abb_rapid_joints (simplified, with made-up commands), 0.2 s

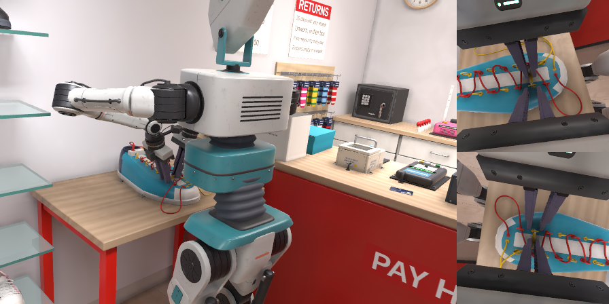R joints 95 29 -115 117 74 -57 -5, 396 -51 854, 14 19 -97, 98 11 16, 7. L joints 85 32 -110 118 61 -49 10, 391 3 849, 18 -41 -89, -98 -10 -16, 20. Torso joints 383. Base. Camera -769 788 1357, 70 -67 -26, -67 -74 10
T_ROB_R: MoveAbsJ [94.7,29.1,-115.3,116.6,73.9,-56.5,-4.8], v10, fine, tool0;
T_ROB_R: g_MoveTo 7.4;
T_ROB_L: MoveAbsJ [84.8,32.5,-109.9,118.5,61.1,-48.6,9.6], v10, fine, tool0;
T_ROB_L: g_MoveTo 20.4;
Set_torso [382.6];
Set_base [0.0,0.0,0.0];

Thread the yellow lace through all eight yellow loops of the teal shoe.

T_ROB_R: g_MoveTo 0.4;
T_ROB_L: MoveAbsJ [84.7,32.3,-109.9,118.3,61.0,-48.6,9.7], v10, fine, tool0;
